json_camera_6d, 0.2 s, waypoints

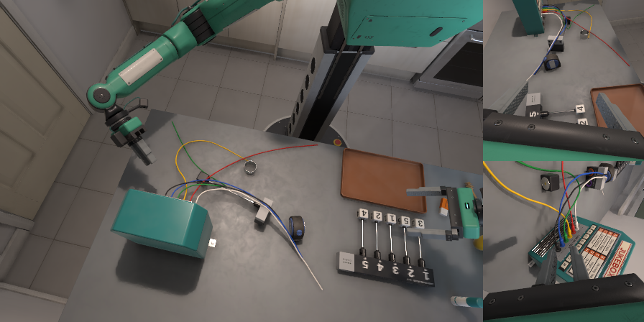R -271 -3 790, 52 80 29, 68 -19 -71, 22. L 430 126 676, -81 9 58, 36 -71 60, 110. Base. Camera 1662, 3 -42 -91
{"right": {"position": [-0.271, -0.003, 0.790], "rotation": [0.518, -0.568, 0.640, 0.677, -0.186, -0.712], "gripper": 0.022}, "left": {"position": [0.430, 0.126, 0.676], "rotation": [-0.467, -0.698, -0.543, 0.359, -0.711, 0.605], "gripper": 0.110}, "base": [0.000, 0.000, 0.000]}

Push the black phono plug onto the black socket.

{"right": {"position": [-0.270, -0.016, 0.788], "rotation": [0.509, -0.564, 0.650, 0.693, -0.179, -0.699], "gripper": 0.022}, "left": {"position": [0.430, 0.126, 0.676], "rotation": [-0.467, -0.699, -0.542, 0.359, -0.710, 0.606], "gripper": 0.110}, "base": [0.000, 0.000, 0.000]}
